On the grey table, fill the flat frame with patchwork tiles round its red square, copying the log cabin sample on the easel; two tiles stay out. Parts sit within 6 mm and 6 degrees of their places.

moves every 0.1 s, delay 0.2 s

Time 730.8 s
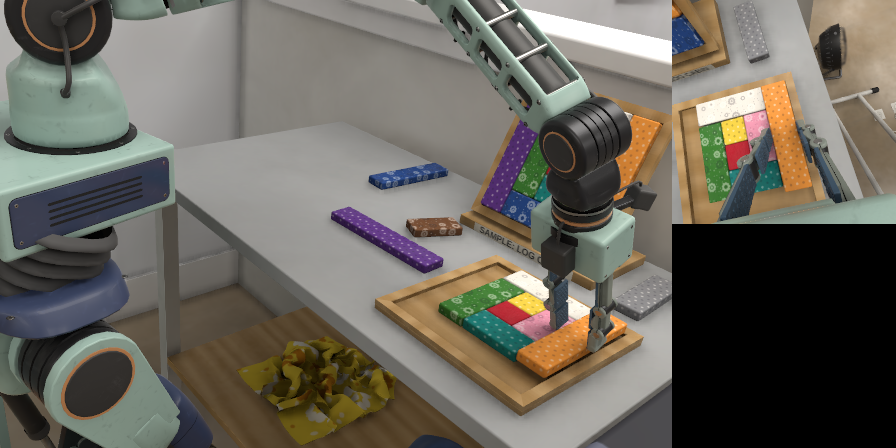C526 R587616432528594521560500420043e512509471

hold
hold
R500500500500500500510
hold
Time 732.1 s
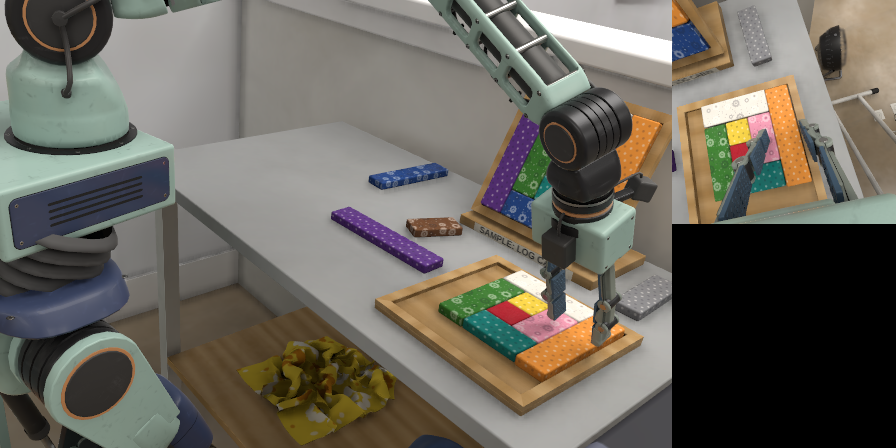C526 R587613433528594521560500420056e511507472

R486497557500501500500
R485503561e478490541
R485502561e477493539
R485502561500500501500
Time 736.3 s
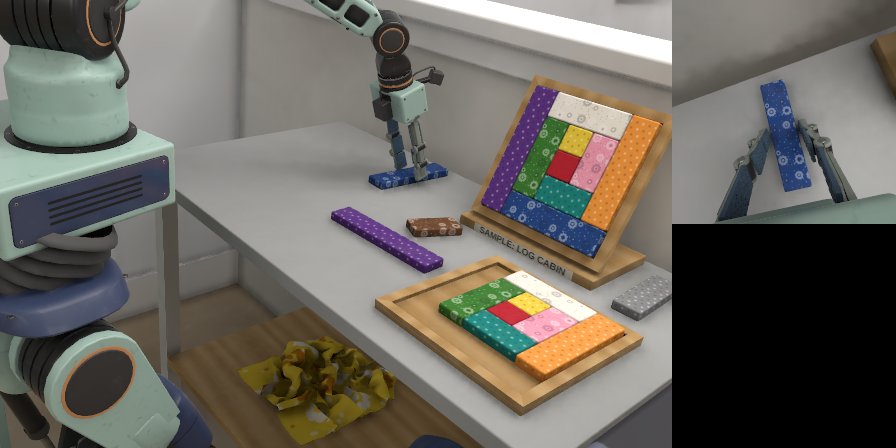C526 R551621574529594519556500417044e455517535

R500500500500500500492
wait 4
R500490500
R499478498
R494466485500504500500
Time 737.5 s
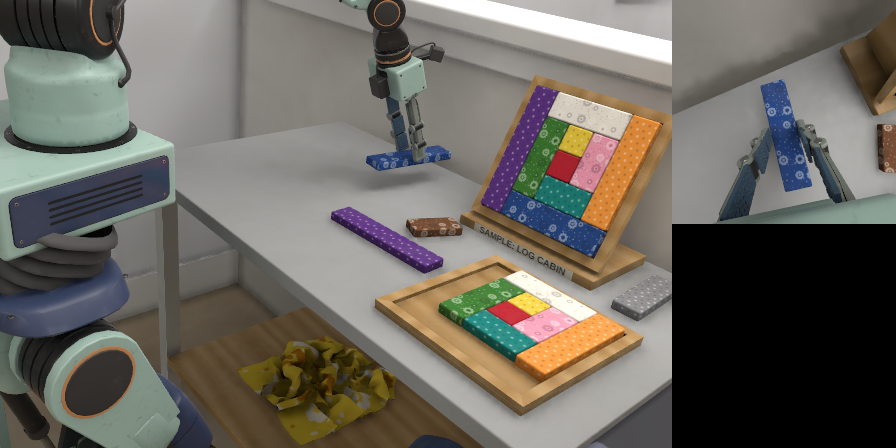C526 R548607565531593518548500413043e449506534

R483500439499519501500
R485501437499519501500
R487502435499520500500
R490501437499520500500
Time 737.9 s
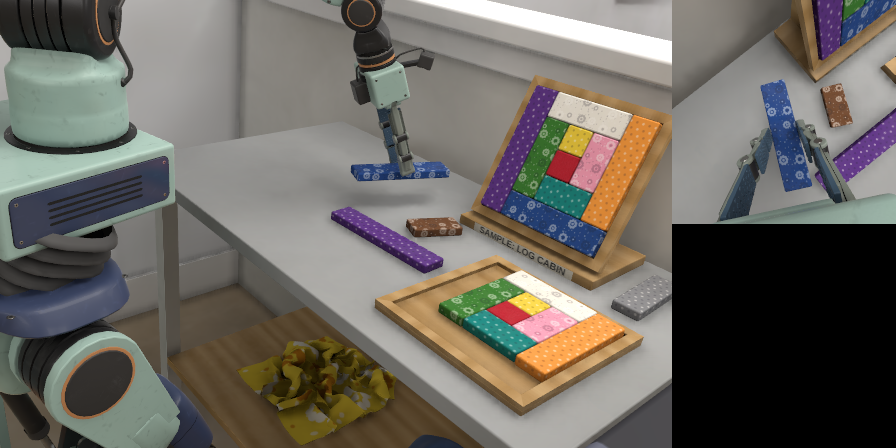C526 R540606539535593509522501403043e440497532

R493501437498520501500
R497501436499520501500e510500498
R499501435499520500500
R502501434499520500500
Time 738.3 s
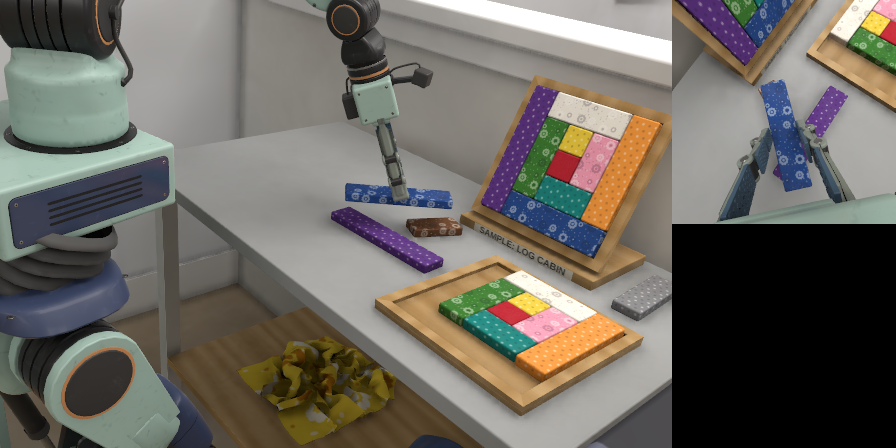C526 R537607512535594498493500400043e440492530

R504501436499520500500
R507501437499519501500
R509500437500519500500e534509493
R512500437500519500500
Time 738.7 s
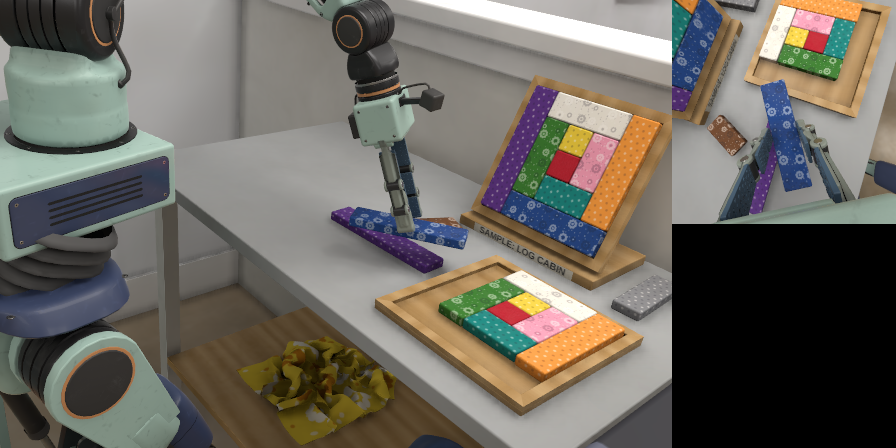C526 R539607484533594487464500407043e449492528

R513500439499519500500
R516500439499519500500
R518501439499519500500
R520502442500518500500e542520478
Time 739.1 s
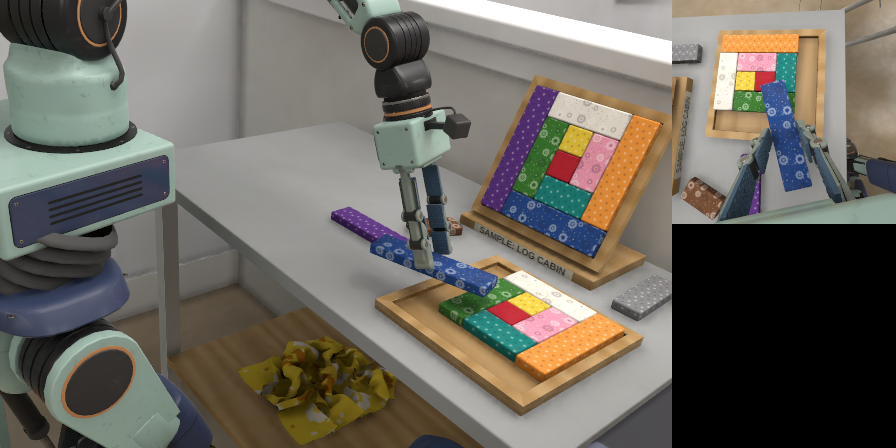C526 R544607457527594478439500421043e465496524

R519505447500516500500e539521477
R513511464500510499500e528518483
R506516483499505499500e515514492
R502511495e505508498
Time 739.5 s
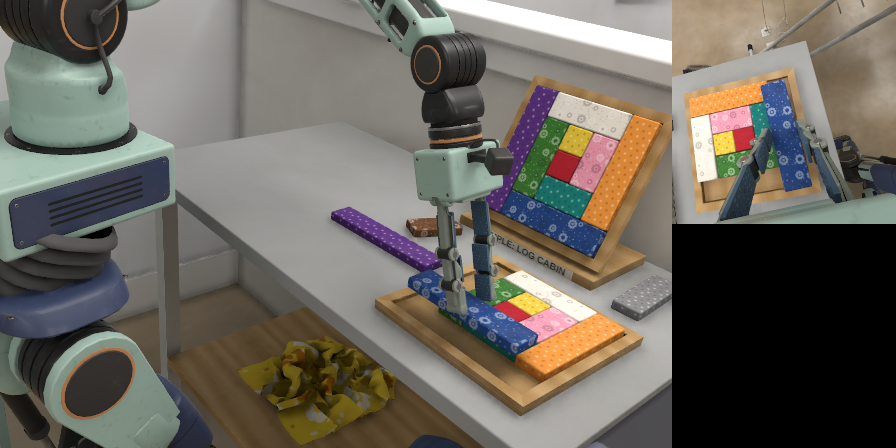C526 R553609433520594473421499438043e484505514

Re500503501
hold
hold
R500501501
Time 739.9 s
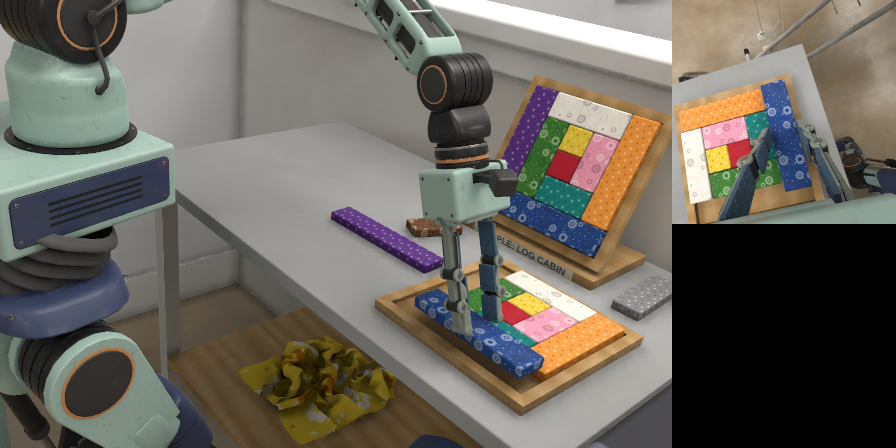C526 R554613431520594471420499441043e489509512

R500502500
R500504499
R500505499500500499500
R501505499
R501505500
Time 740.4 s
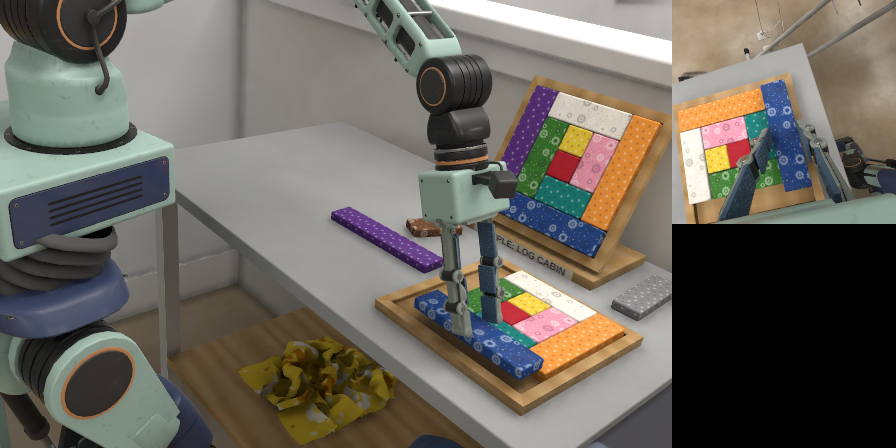C526 R554614431520594471420499440043e489509512

R502505501
R502505501
R501504500
hold
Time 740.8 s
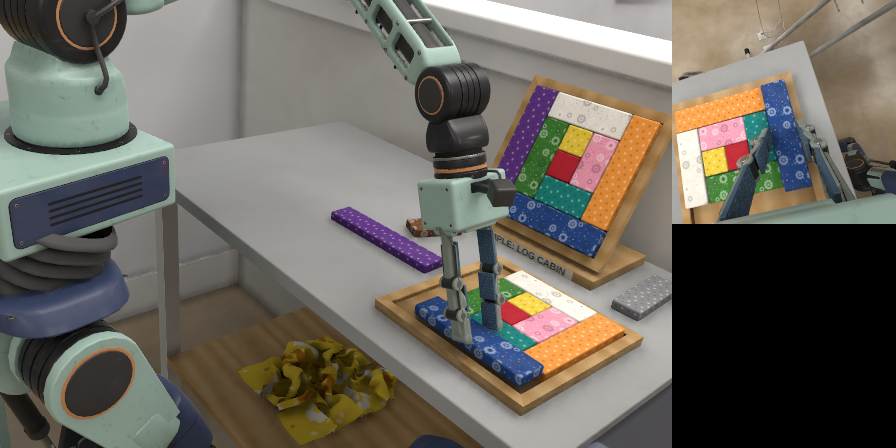C526 R555616431521593471420500440043e490510512

hold
hold
R500500500500500500510
hold
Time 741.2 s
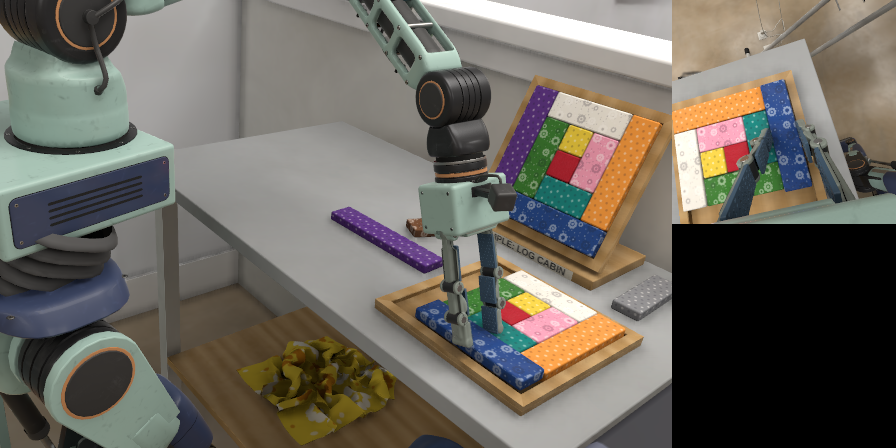C526 R555617431521593471420500440043e490511511

hold
hold
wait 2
R500491500
R499481503500500500511
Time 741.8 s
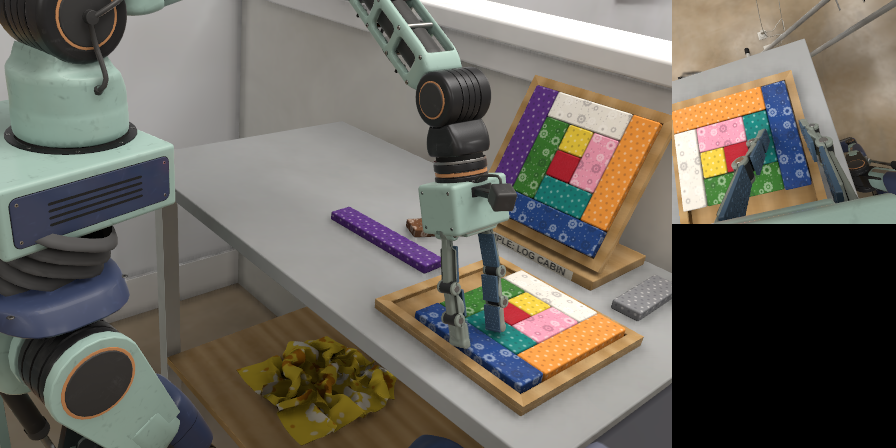C526 R555617431521593471420500440053e490511511

R494476518
R490477536501499501500
R486487550
R483499556501499501500e460502532
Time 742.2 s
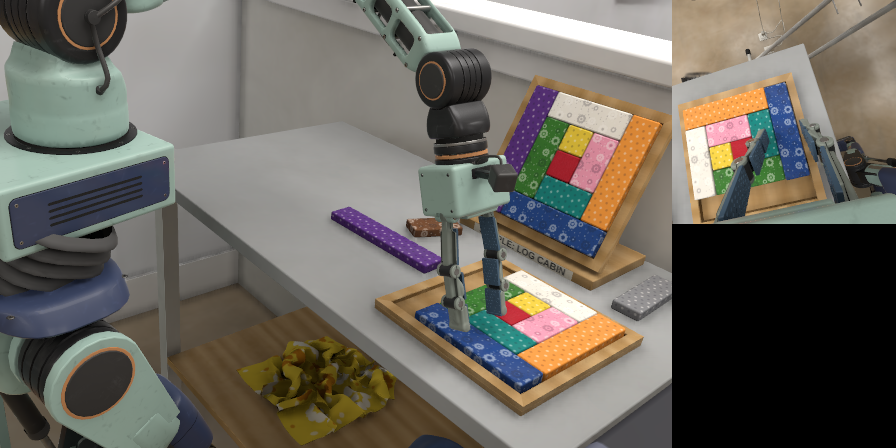C526 R554611434521593472420500440059e486507514

R482505559501498502500
R482505560
R481505561501499501500
R482505560501498501500
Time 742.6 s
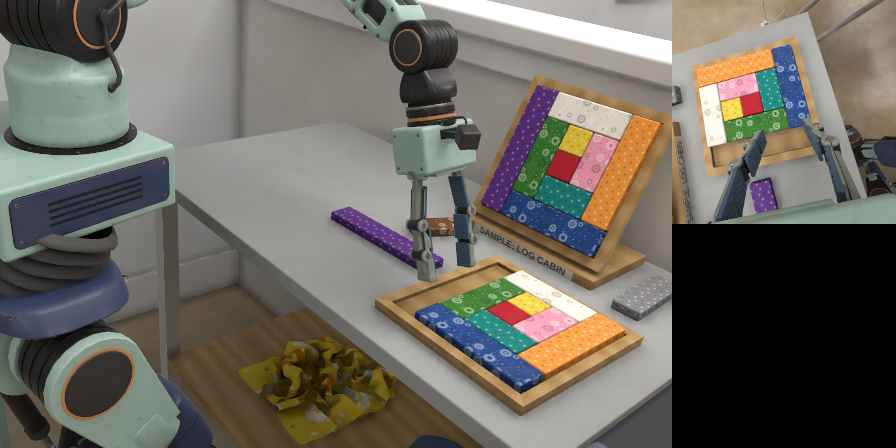C526 R547608457521594473421500438064e469505526

R482505560502498502500
R482505558e464508514
R483504556502499501500e466509512
R484504552501498501500
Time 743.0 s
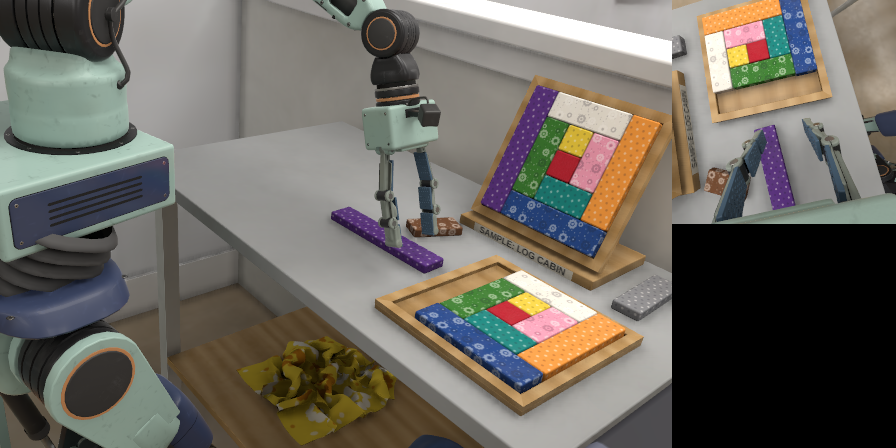C526 R538610483520595475423500437064e450507534

R488503540501498501500
R492502528
R496501513
R499501504
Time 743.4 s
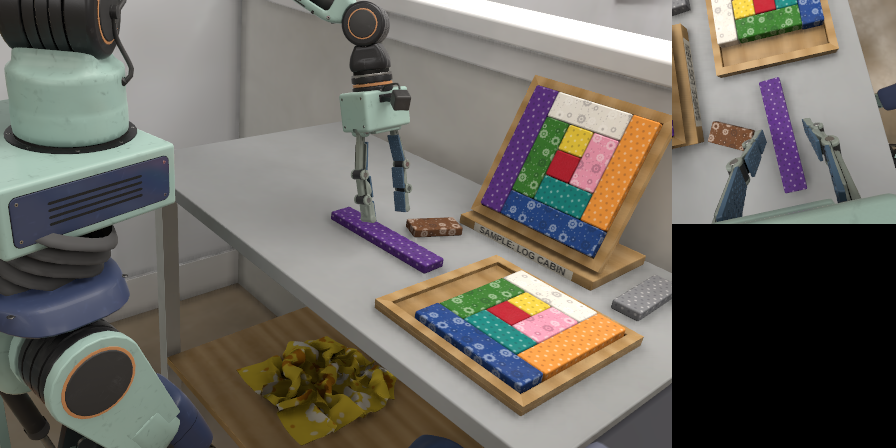C526 R531611505520595476424500435064e437511538

hold
hold
hold
hold
hold
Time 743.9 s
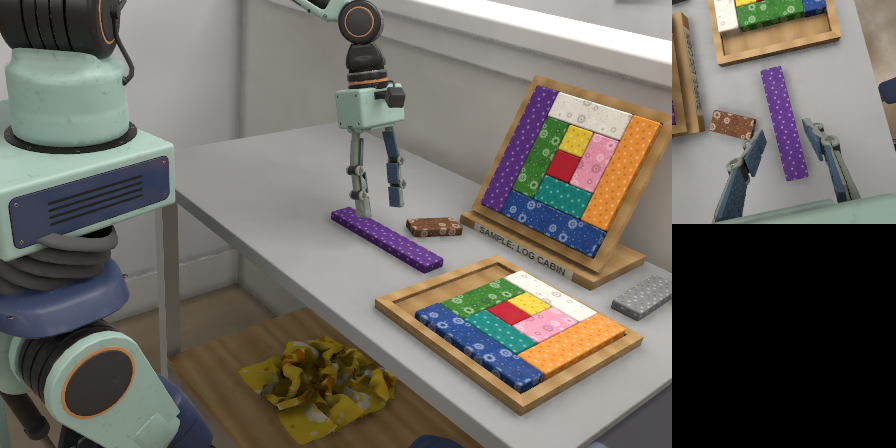C526 R530612508520595477424500435064e435511538

R501500499
hold
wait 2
R501504499
R501510498
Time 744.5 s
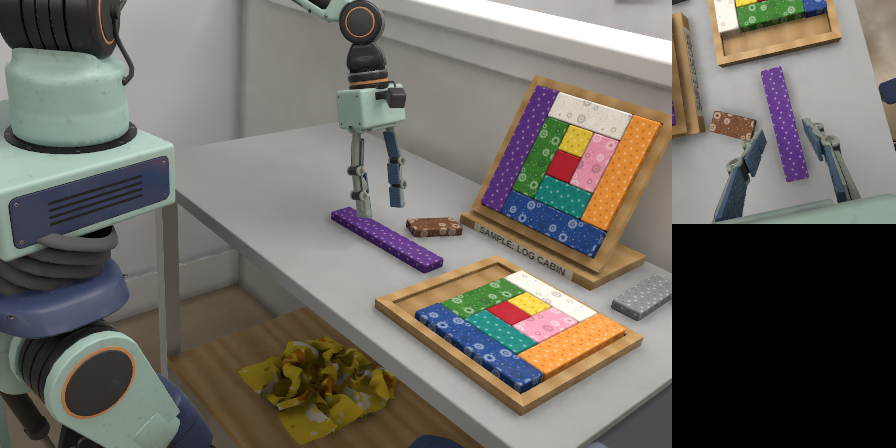C526 R530612508519595477424500435064e436511538

R502515498500501500500
R501516499
R501514499
R500511500
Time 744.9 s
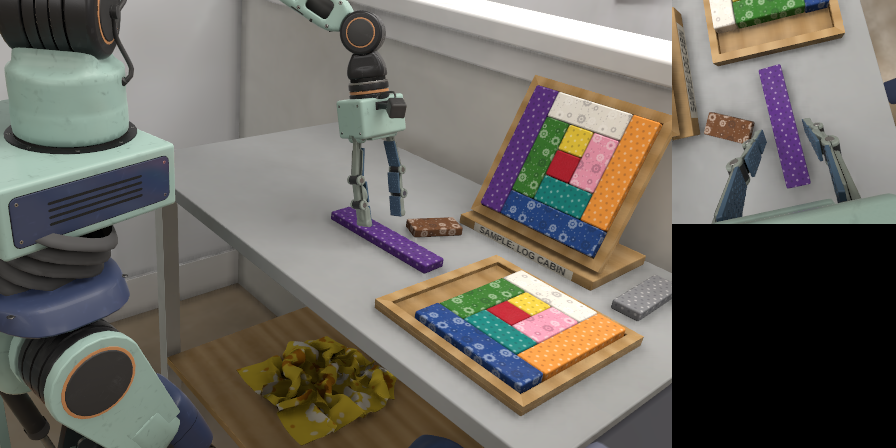C526 R531617507519595477424500435064e437513538

R500507500
hold
hold
R500500500500500500472
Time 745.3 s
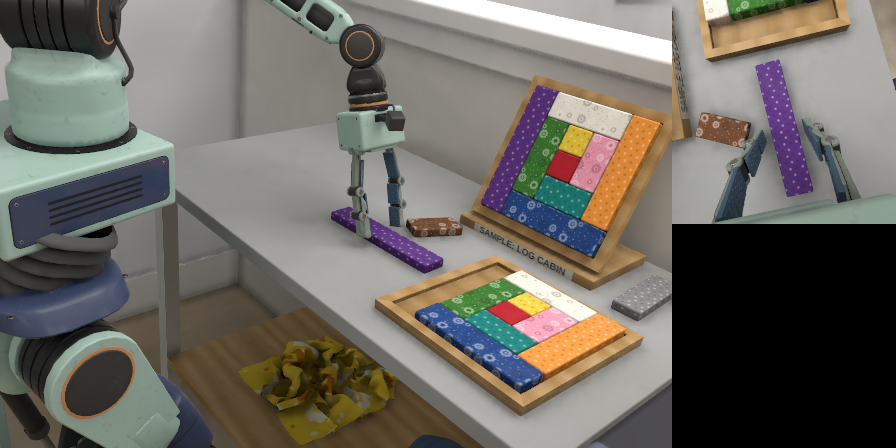C526 R531621507519595477424500435064e439516539

hold
hold
hold
hold
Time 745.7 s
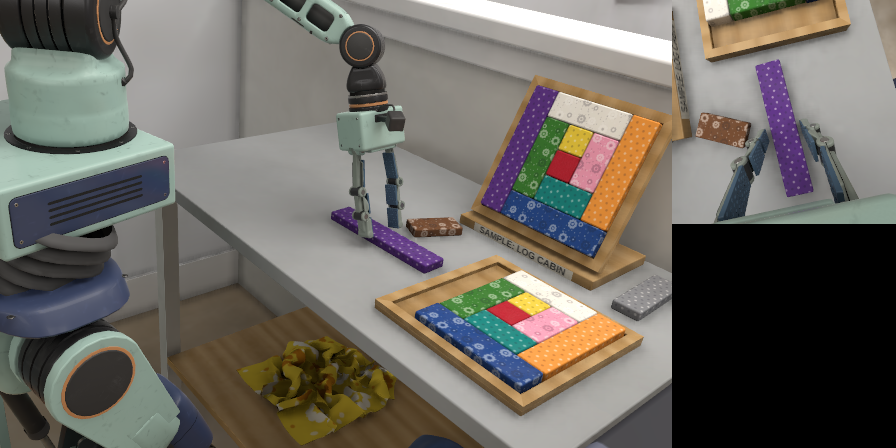C526 R531621507519595477424500435049e439516539

hold
R500500500500500500492
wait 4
R500491500
R500481499500498500500
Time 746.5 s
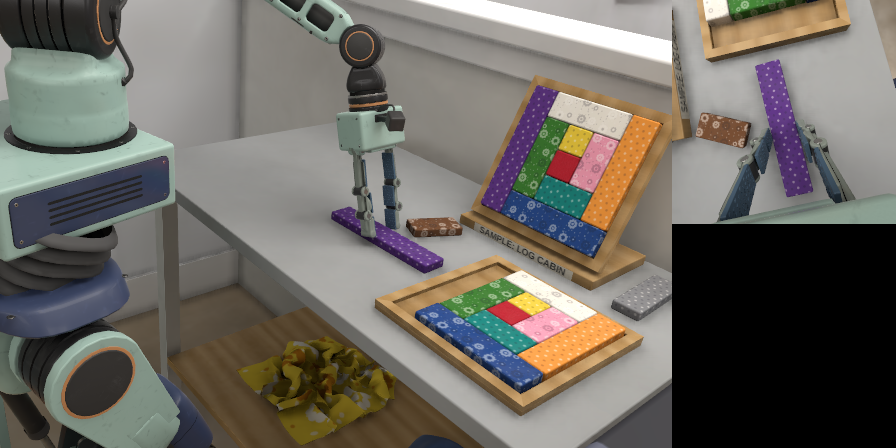C526 R531621507519595477424500435043e439516539

R504470492500492500500
R508466483500484500500
R512475475500477500500e512466486
R513488471500472500500e522467482
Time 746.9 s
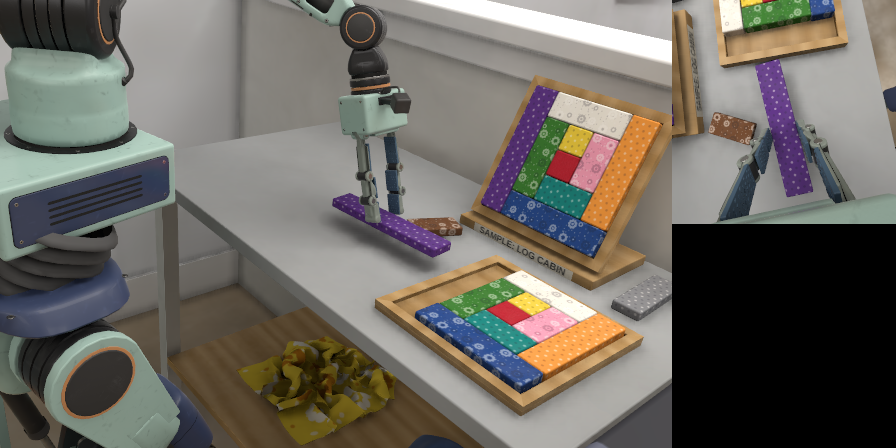C526 R532611505521595479429500429043e438510538

R514497469500471500500e530468478
R515499469500470500500
R515500469500470500500
R515500469500470499500
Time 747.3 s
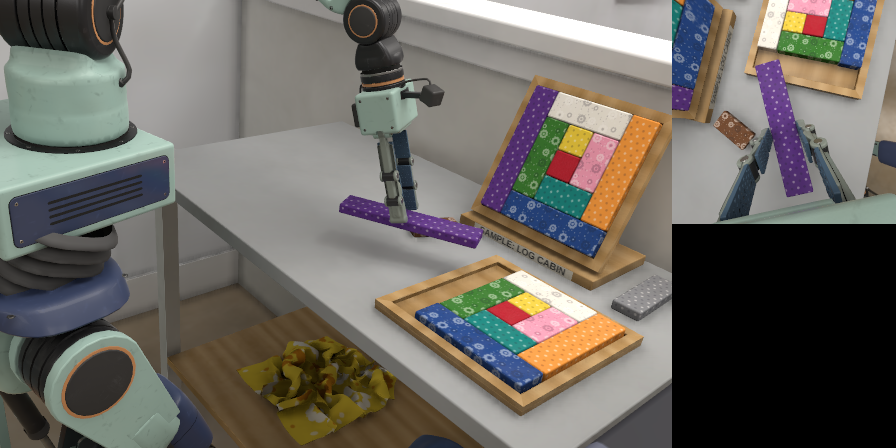C526 R538607492527596489463500407043e447495530

R515500470500470499500e537485469
R515500470499470499500
R515501470500470500500
R515501469500470500500
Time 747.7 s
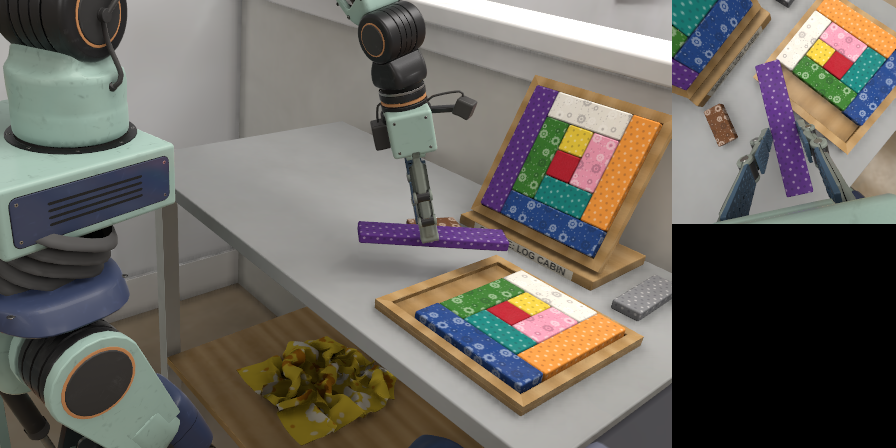C526 R545607479530595502507500400043e464485517

R515503469500471499500
R513506473500474499500
R510512481500482499500
R505515491500490500500e517515493
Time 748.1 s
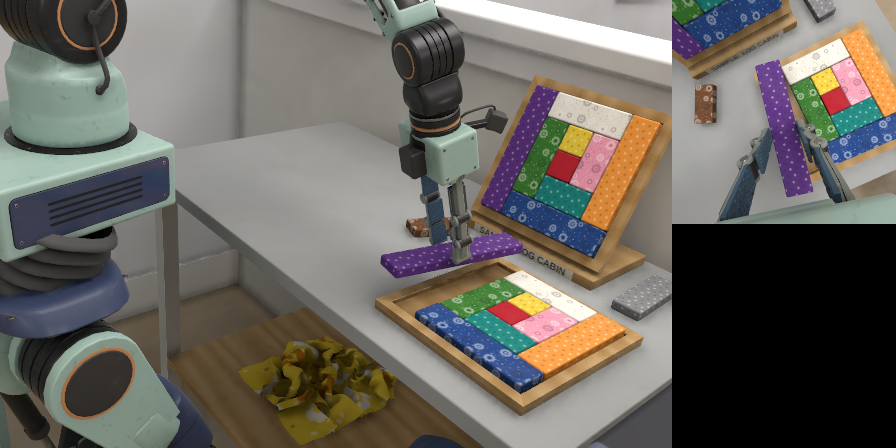C526 R551608466526595515549500413043e481485504

R502510497
hold
hold
hold
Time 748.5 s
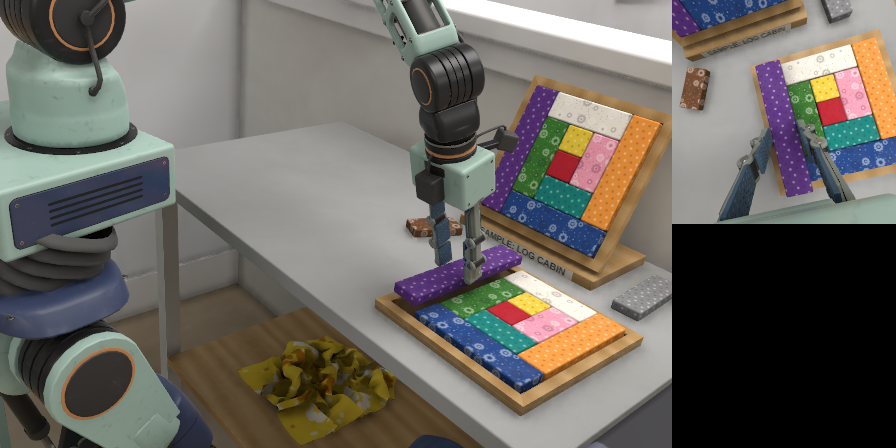C526 R554613463524595518560500420043e489491499

R500500501
R499502502
R499504503499500499500
R500505502
R500505501
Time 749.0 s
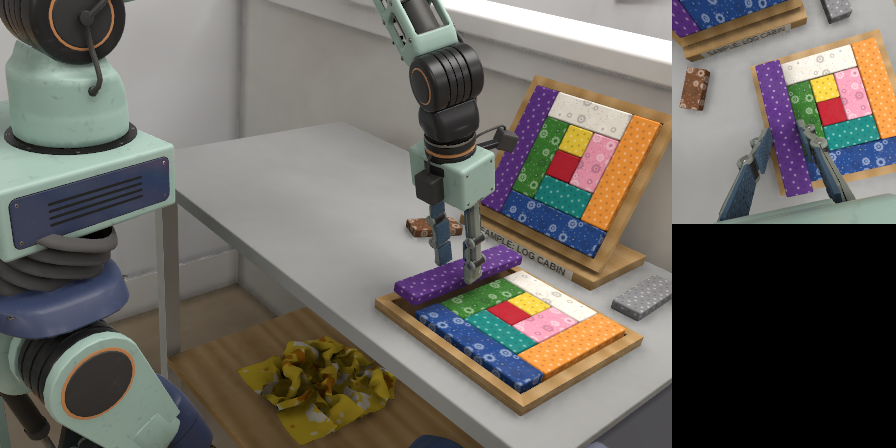C526 R553613463524595518560500420043e489491500

R500505500
R501505499
R501505499
R501504499
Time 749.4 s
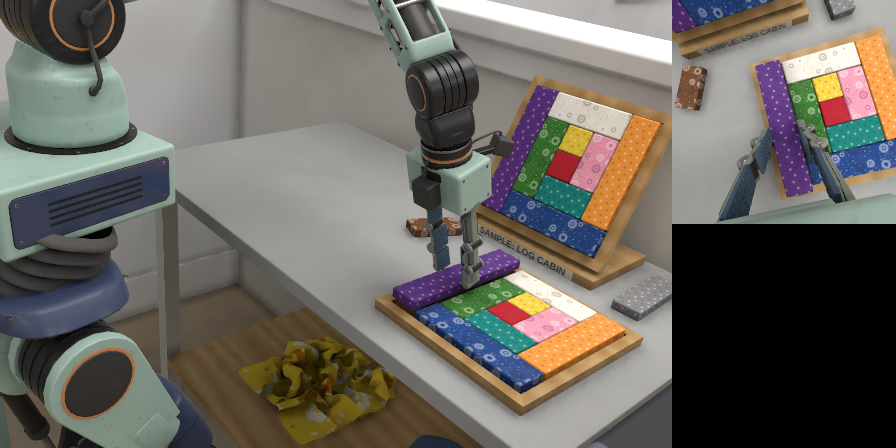C526 R553616463524595517560499420043e490492500

R500503499
R500502499
R500501500
hold
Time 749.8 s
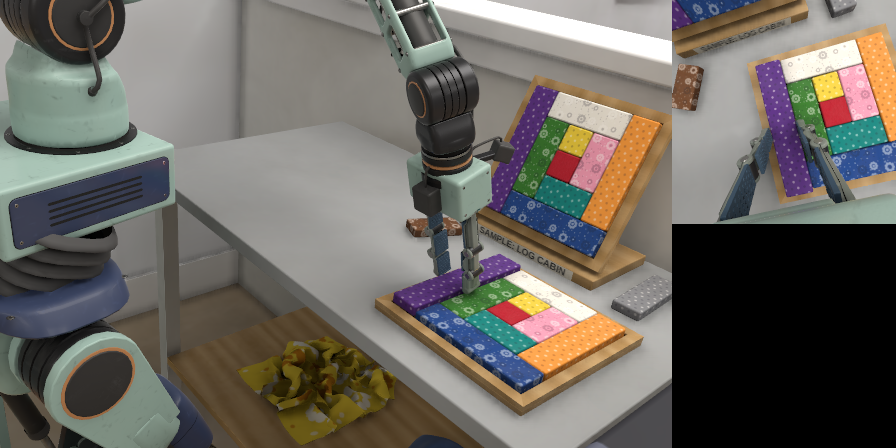C526 R554617463525595517560499420043e491493500

hold
R500500500500500500510
hold
hold
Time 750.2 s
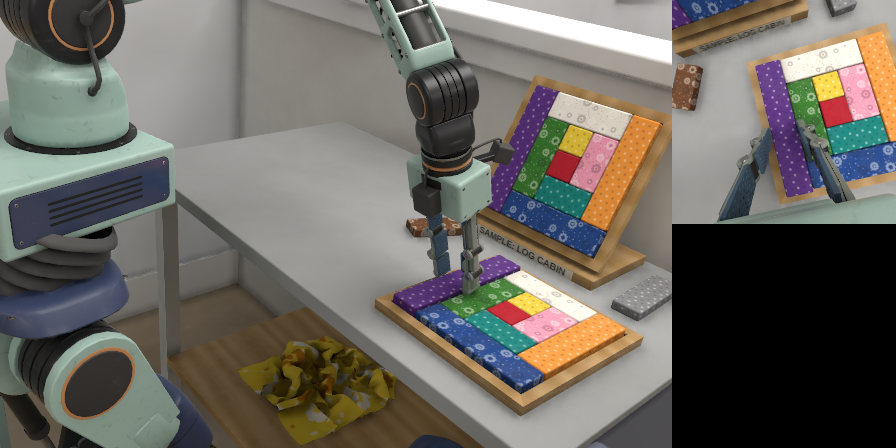C526 R554618463524595517560499420043e491493500

hold
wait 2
R500491500
R498479500500500500540
R493462500500500500540
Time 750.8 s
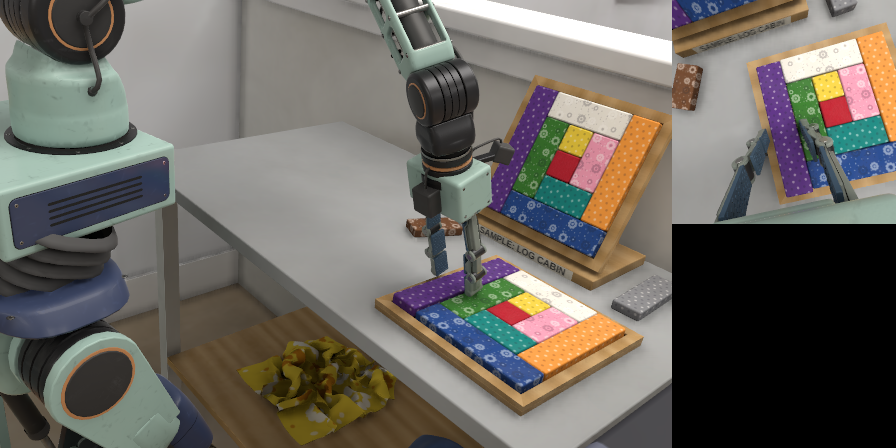C526 R554618463524595517560499420053e491493500

R486450499500500500540e471465500
R479446498500500500540e465463500
R474449498500500500540e461463498
R478463499500500501540e469473497
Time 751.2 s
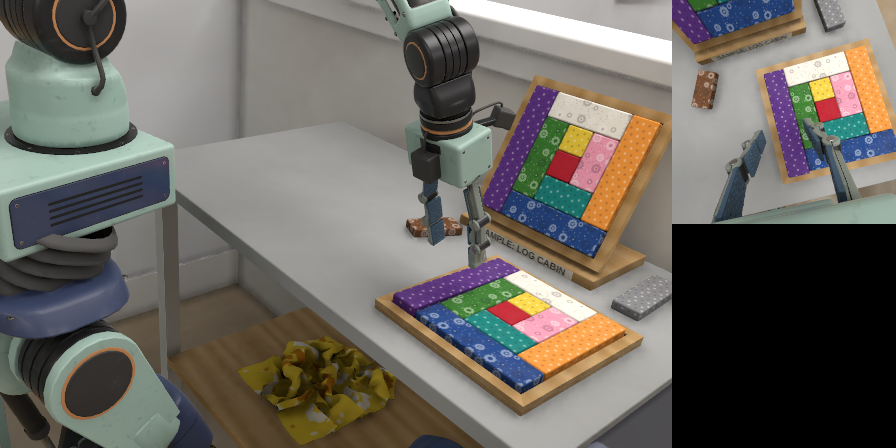C526 R551603463525595517560499420072e483483500

R485477499500500501538e480484497
R493489500e490493499
hold
hold
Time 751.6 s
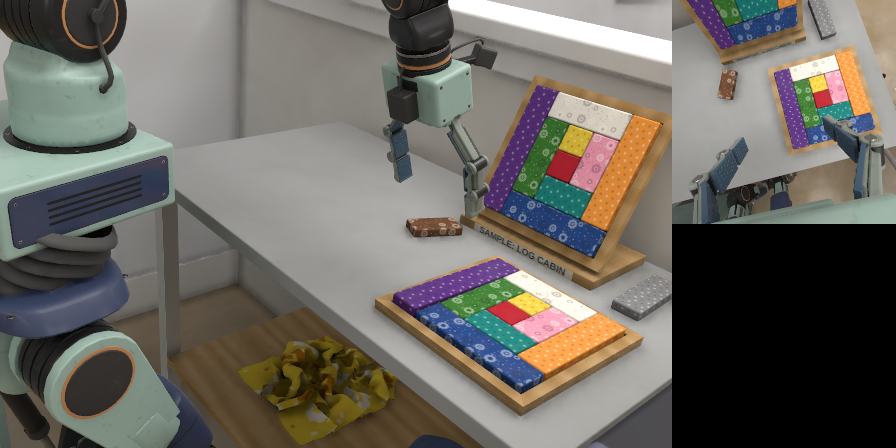C526 R542586462525595517560499420128e469470498

hold
R500507497501500500460
R500516495501500500460
R500531490501500499460
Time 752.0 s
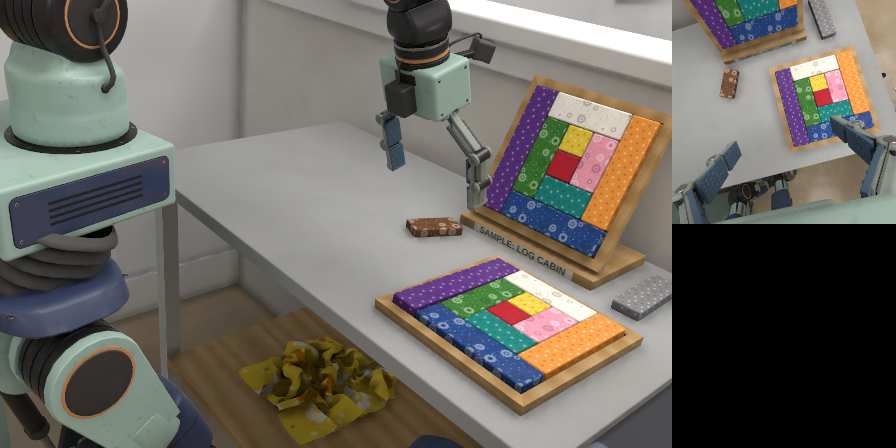C526 R541585462525595517560499420138e468470498

R500542487501500498460e532521493
R500547485502500498460e537527492
R500546485501500498460
R499535489501500499460
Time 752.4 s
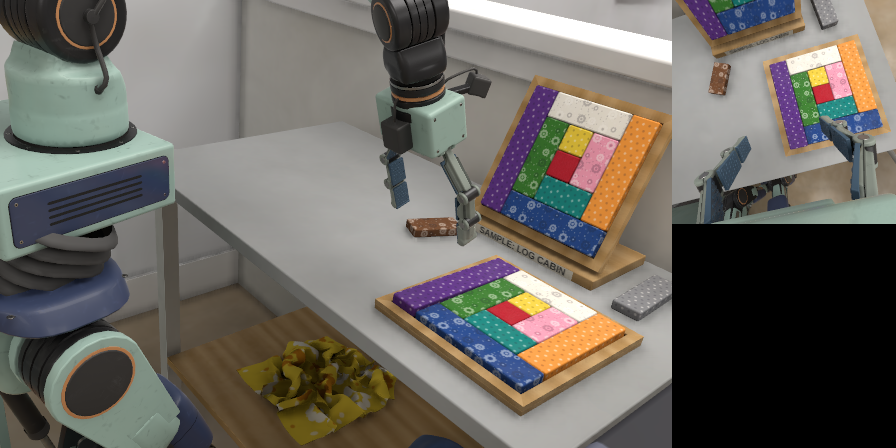C526 R541597458526595519560500420106e478475496

R499523495500500499460
R500511498500500499460
R500503500500500500466
hold
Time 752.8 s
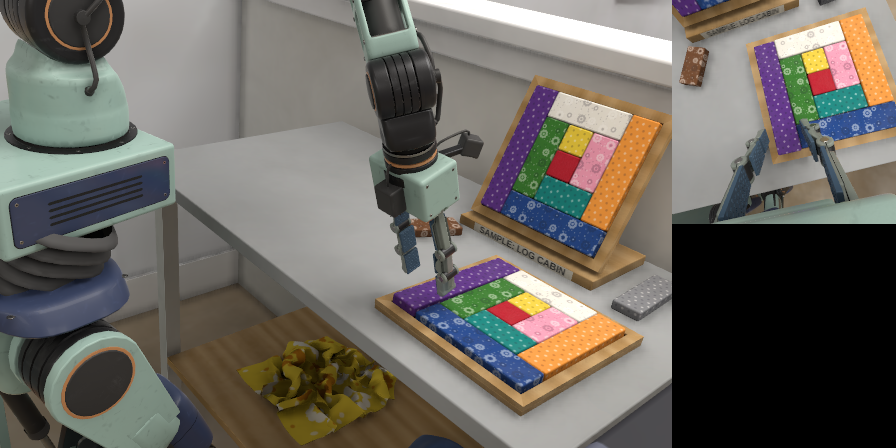C526 R541613454527594521560500420048e490485493

hold
R500500500
R500502499
R500504500
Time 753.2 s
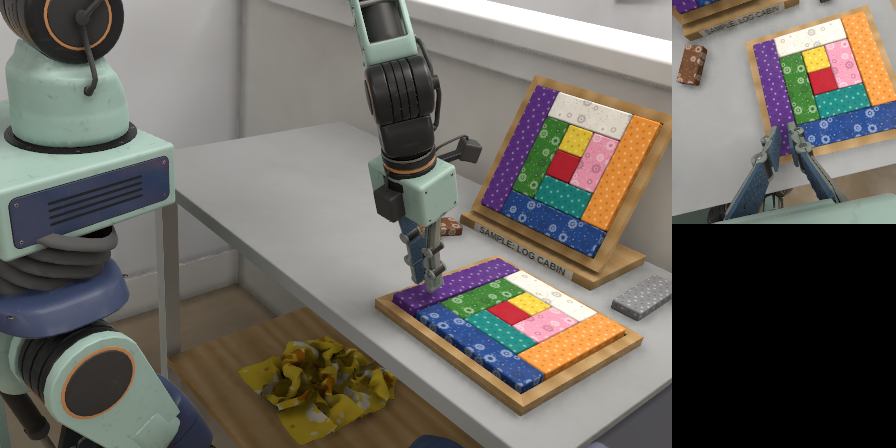C526 R541614454527594521560500420014e490486493

R500505500
R500505500
R500505500
R500505500
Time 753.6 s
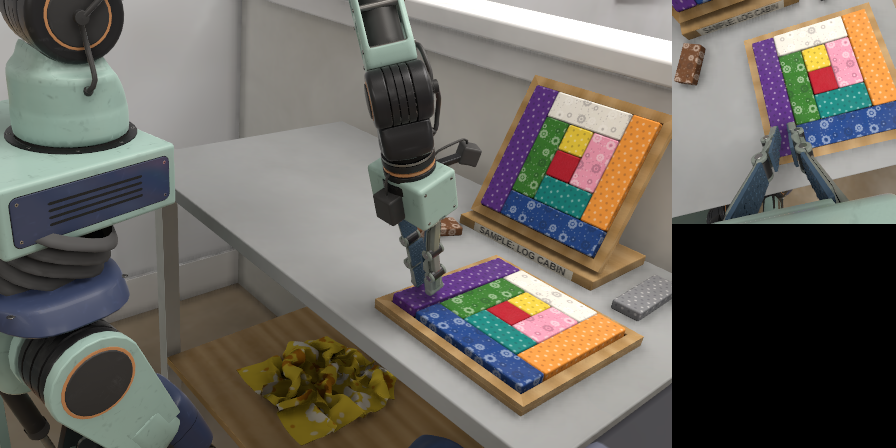C526 R541615453527594521560500420014e491487493

R500505500
R499506500
R500506500
R500500500
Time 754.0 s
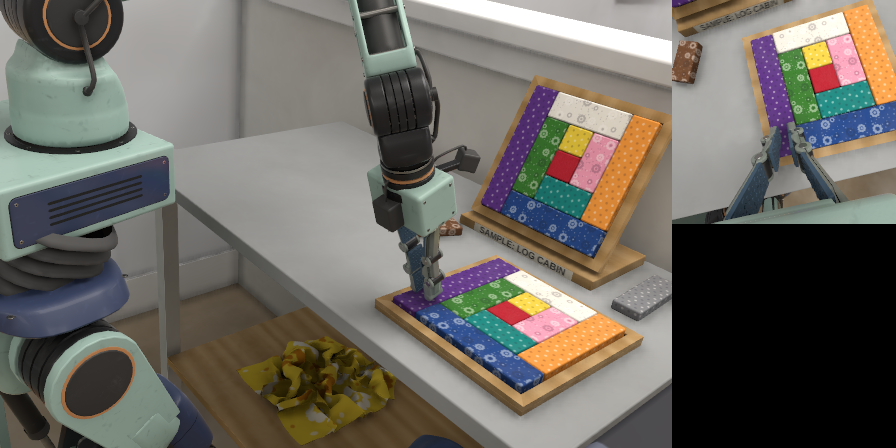C526 R541617453527594521560500420014e492489493

hold
hold
hold
hold
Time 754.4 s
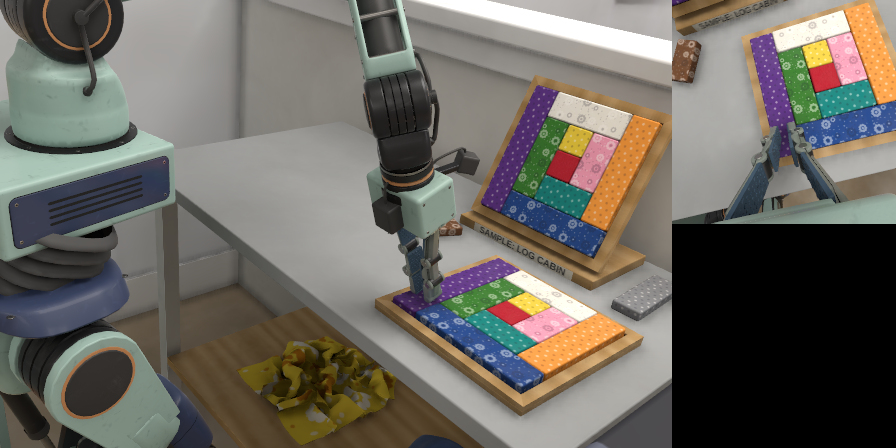C526 R541618453527594521560500420014e493489493

hold
hold
R500501500
R500502500
R501502500
R501502501
hold
R502502501
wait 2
R501493501
R500481501500500500540
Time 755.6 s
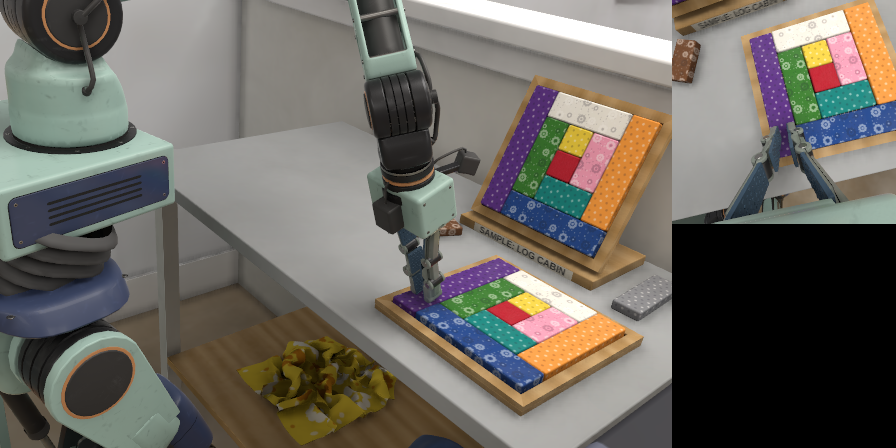C526 R541618453527594520560500420014e493489493

R493463500500500500540
R486450501500500500540e465461499
R478445500500500500540e456457499
R474450500500500500540e454460496
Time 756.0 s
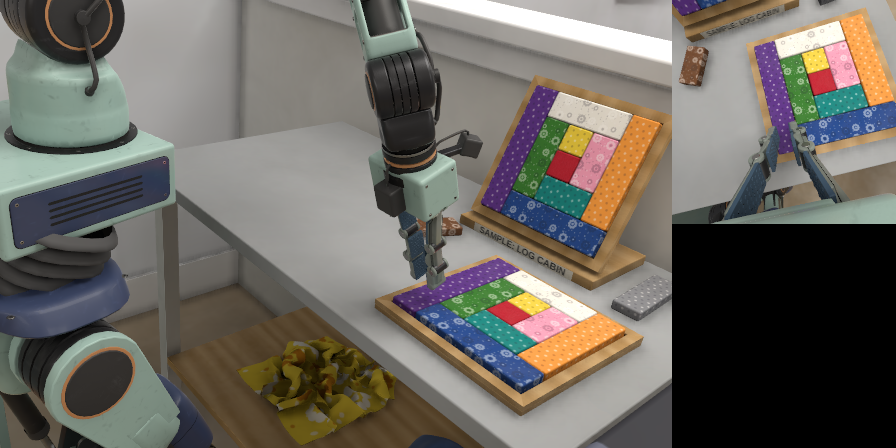C526 R541610454527594520560500420025e487482493

R478463500500500500540e462470495
R485476500501500501540e474482496
R493489500501500501540
R498497500500500501540
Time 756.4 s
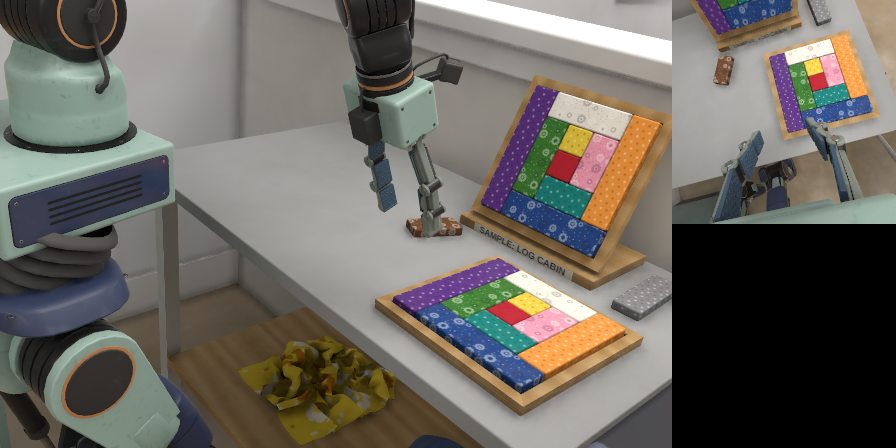C526 R531589453528594520560499420081e469465491

R500500500500500501529
hold
hold
hold
